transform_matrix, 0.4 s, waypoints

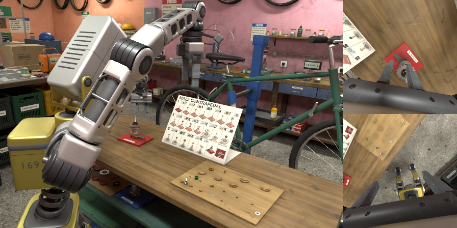R 403 25 497, 0 0 -100, 0 -100 0, 110. L 316 641 183, 0 1 -100, -99 15 0, 32. Base. Camera 153 -822 661, 21 93 -31, 98 -21 3
right matrix: 1.000 0.000 0.001 0.403 0.000 -1.000 0.001 0.025 0.001 -0.001 -1.000 0.497; gripper: 0.110
left matrix: -0.149 -0.989 -0.001 0.316 -0.989 0.149 0.008 0.641 -0.008 0.002 -1.000 0.183; gripper: 0.032
base: 0.000 0.000 0.000

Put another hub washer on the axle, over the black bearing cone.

right matrix: 1.000 0.000 0.001 0.403 0.000 -1.000 0.001 0.026 0.001 -0.001 -1.000 0.497
left matrix: 0.042 -0.999 0.001 0.369 -0.999 -0.042 0.001 0.509 -0.001 -0.001 -1.000 0.156; gripper: 0.031
